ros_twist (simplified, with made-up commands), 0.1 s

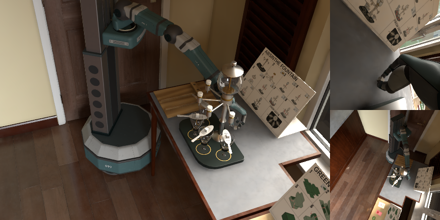R 770 -334 23, 1 -37 -93, 100 3 0, 4, tips 15 32 124, 16 58 126, 7 43 71. Base. Camera 706 -1809 1415, -16 72 -67, 97 24 4

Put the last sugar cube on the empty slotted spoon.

twist: {linear: {x: -0.027, y: 0.018, z: 0.104}, angular: {x: 0.00, y: 0.00, z: 0.00}}
gripper: {position: 0.000}
thumb: {thumb_x: 0.000, thumb_y: 0.000, thumb_z: 0.000}
index: {index_x: 0.000, index_y: 0.000, index_z: 0.000}
middle: {middle_x: 0.000, middle_y: 0.000, middle_z: 0.000}
cmd_vel: {linear: {x: 0.000, y: 0.000}, angular: {z: 0.00}}
